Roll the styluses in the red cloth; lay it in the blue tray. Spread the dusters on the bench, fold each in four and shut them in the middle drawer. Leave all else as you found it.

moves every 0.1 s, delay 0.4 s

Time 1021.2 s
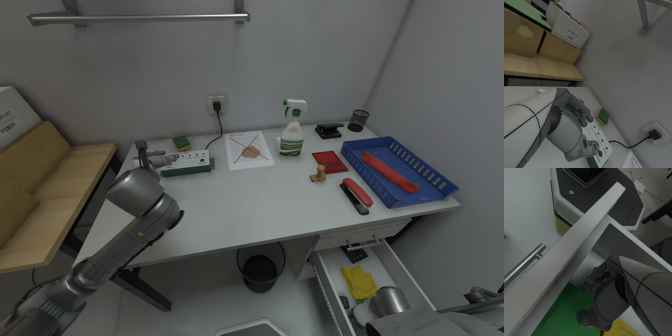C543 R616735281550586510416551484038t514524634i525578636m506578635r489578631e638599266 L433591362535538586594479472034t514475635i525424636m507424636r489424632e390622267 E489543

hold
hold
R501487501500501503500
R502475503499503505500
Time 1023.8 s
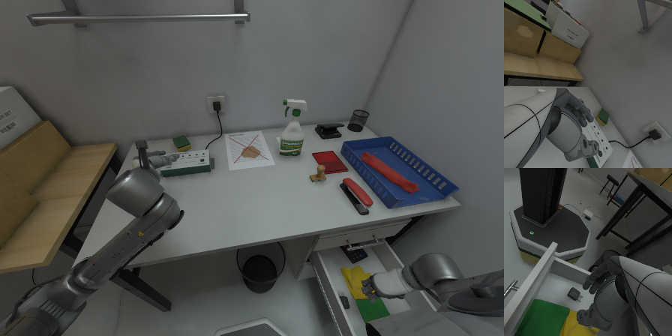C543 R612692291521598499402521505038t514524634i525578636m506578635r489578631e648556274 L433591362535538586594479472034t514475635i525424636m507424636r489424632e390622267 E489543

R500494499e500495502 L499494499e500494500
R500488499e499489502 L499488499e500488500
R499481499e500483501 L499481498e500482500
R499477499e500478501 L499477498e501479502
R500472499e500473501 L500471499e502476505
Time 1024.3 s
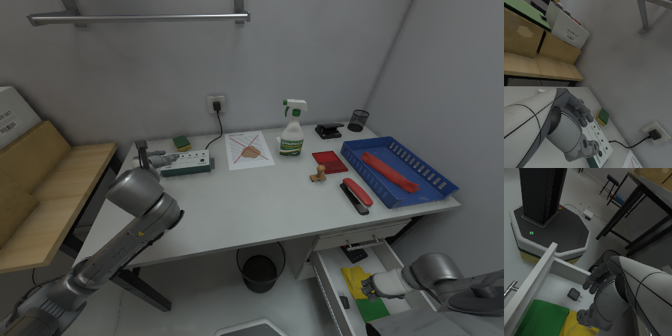C543 R612692291521598499402521505038t514524634i525578636m506578635r489578631e648556274 L433591362534538586594479472034t514475635i525424636m507424636r489424632e390622267 E489543

R500473500e500475501 L500474499e501476503
R500474500e500476501 L500475499e501476502
R499477499e499478502 L499477499e500477500
R499477499e499478502 L499476499e500477501
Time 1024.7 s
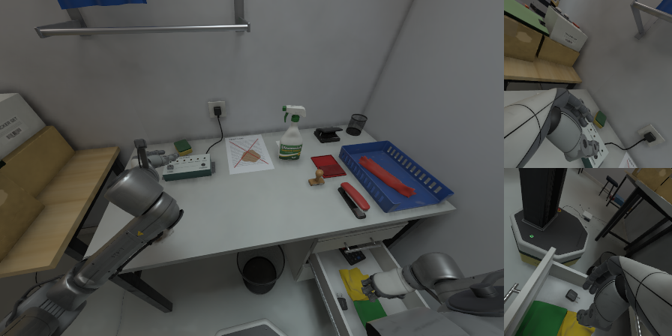C543 R612691291521598499402521505038t514524634i525578636m506578635r489578631e648556274 L433590362534538586594479472034t514475635i525424636m507424636r489424632e390623267 E489543

R499478499e500480501 L499478499e500478500
R500478499e500479501 L499479499e500479500
R499477498e500478501 L499478499e501479501
R499478499e500479501 L499478499e500479500
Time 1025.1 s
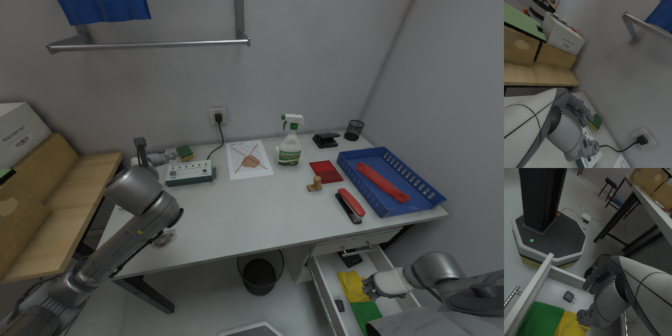C543 R612691291521598499402521505038t514524634i525578636m506578635r489578631e648555274 L433590362535538586594479472034t514475635i525424636m507424636r489424632e390623268 E489543

R499479499e500480501 L499478499e500478500
R499478499e499479502 L499478498e500478500
R499478499e500479502 L500478498e501479500
R500477499e500478501 L499477499e501478501
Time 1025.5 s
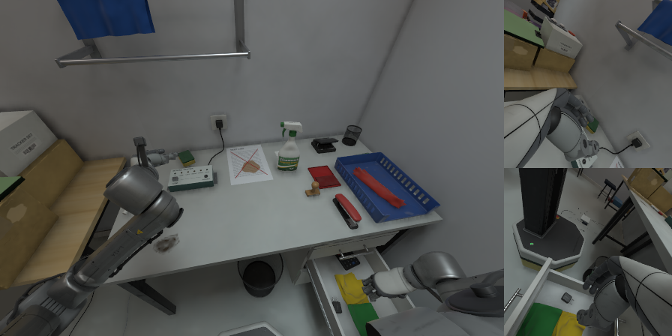C543 R612690291521598499402521505038t514524634i525578636m506578635r489578631e648555274 L433589362534538586594479472034t514475635i525424636m507424636r489424632e390623268 E489543

R500478498e500479501 L499478499e500478500
R500478499e500479501 L499478499e500478500
R499481499e499482502 L499481498e500479498
R499486499e499487502 L499486499e499482496
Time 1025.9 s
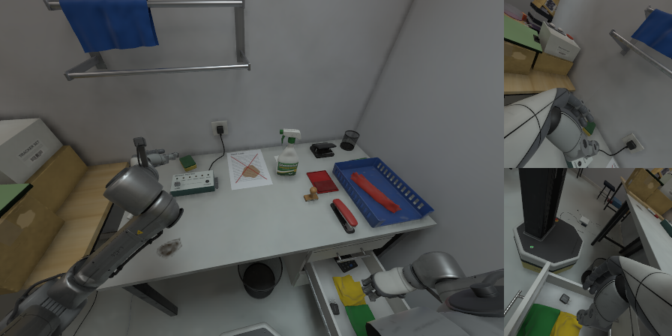C543 R612691291521598499402521505038t514524634i525578636m506578635r489578631e648555274 L433590362535538586594479472034t514475635i525424636m507424636r489424632e390623268 E489543

R499492499 L499493499e500490497
Le500497500
hold
hold
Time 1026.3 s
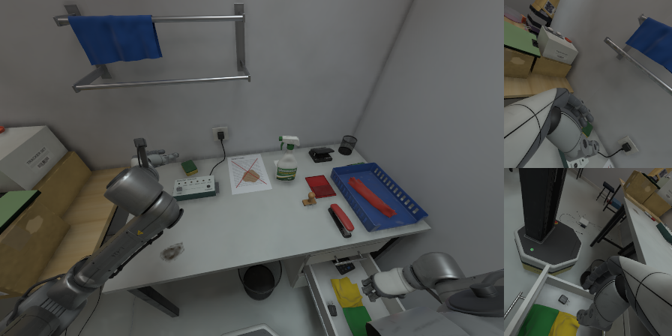C543 R612692291521598499402521505038t514524634i525578636m506578635r489578631e648556274 L433591362534538586594479472034t514475635i525424636m507424636r489424632e390623268 E489543

hold
R492491503501507503500t500502500i500498500
R486483508503513505500t500503499r500498500
R484478510503516506500t501507499i500495499m500499500
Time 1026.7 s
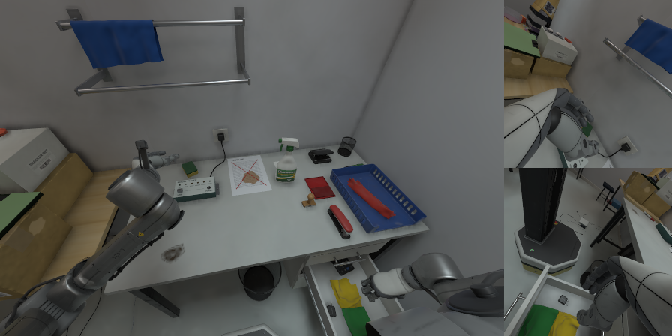C543 R612692291521598499402521505038t514524634i525578636m506578635r489578631e648556274 L433591362535538586594479472034t514475635i525424636m507424636r489424632e390622267 E489543

R484478510503517506500t500501500i500499500m500501500
R483478512503517507500t500503500i500498499m500499500
R484479511504517507500t499497500i500502500m500498500
R484479511504516506500t500498500
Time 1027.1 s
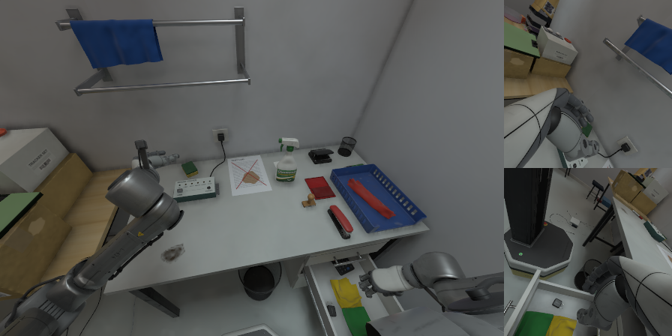C543 R609688293516599498403516517034t515526634i525576636m506578635r489577631e650555270 L433591362535538586594479472034t514475635i525424636m507424636r489424632e390622267 E489543

R484479510504517506500
R484478511504517506500
R484479511504517506500
R484479511504516506500
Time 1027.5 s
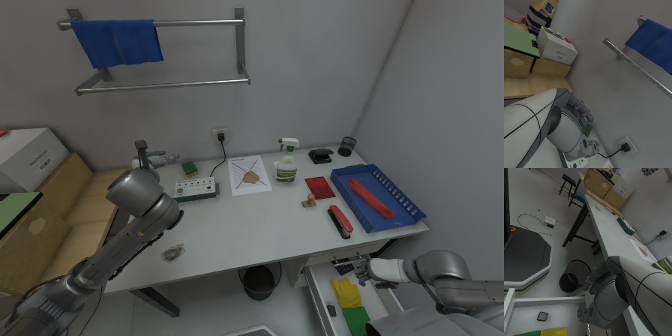C543 R602680298506600499409506540032t515527634i525574635m506576635r489576631e652554256 L433591362535538586594479472034t514475635i525424636m507424636r489424632e390622267 E489543

R483479512504516506500
R478478518505514506500
R471477524506511505500
R467477528506508504500
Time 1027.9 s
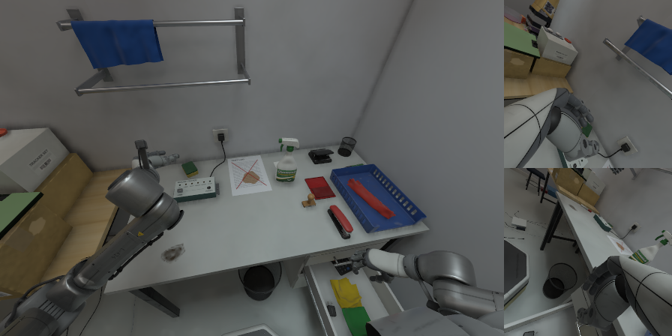C543 R595671303498600503421497561033t515526634i525576635m506576635r489576631e653560239 L433591362535537586594479472034t514475635i525424636m507424636r489424632e390622267 E489543

R467477528506507504500
R467477528506508504500
R468476528507508504500
R467476528507508504500
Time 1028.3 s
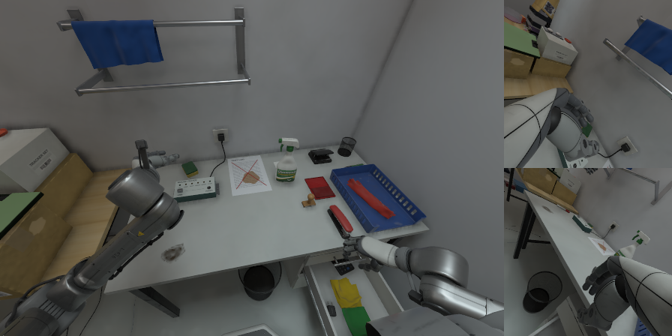C543 R585662312492599511433487573033t515526634i525576635m506576635r489576631e649574225 L433591362535538586594479472034t514475635i525424636m507424636r489424632e390622267 E489543

R467476528507508504500
R467477528506508504500
R467477528506508504500
R467477528506508504500
